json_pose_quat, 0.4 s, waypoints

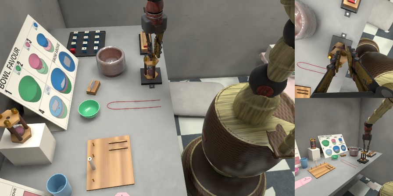R 432 -240 129, 0 0 -100, -95 -32 0, 19. Camera 520 569 801, -5 -64 -77, -100 8 0
{"arm": {"position": [0.432, -0.240, 0.129], "rotation": [0.001, -0.813, 0.582, 0.003], "gripper": 0.019}}

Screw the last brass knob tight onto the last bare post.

{"arm": {"position": [0.432, -0.239, 0.130], "rotation": [0.002, -0.928, 0.373, 0.002], "gripper": 0.008}}
